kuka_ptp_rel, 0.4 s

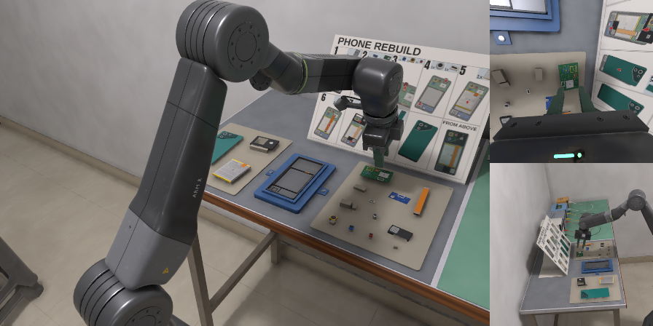R joints 12 41 65 0 57 74, 675 -198 69, 28 -6 -96, 96 8 27, 28. Torso joints 381. Base. Camera -126 -405 602, 65 50 -57, 58 -82 -6

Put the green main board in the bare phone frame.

PTP_REL {A1 0.37, A2 9.67, A3 -13.50, A4 -0.11, A5 17.50, A6 -0.18}
